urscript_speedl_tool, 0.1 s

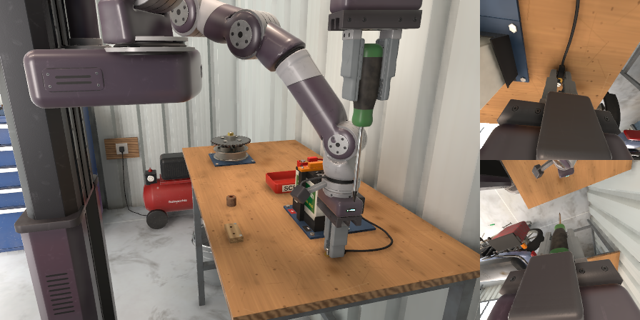R 162 50 442, 0 100 0, 100 0 9, 30. L 187 379 591, -1 100 0, 17 0 -99, 15. Base. Camera 395, 0 31 95, 100 1 0

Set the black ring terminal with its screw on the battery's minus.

speedl(in_tool([0.000, 0.000, 0.000, 0.00, 0.00, 0.00]), a=5) # right
rq_move(255) # right
speedl(in_tool([-0.004, -0.002, 0.000, 0.00, 0.00, 0.00]), a=5) # left
rq_move(222) # left
set_base([0.000, 0.000, 0.00])
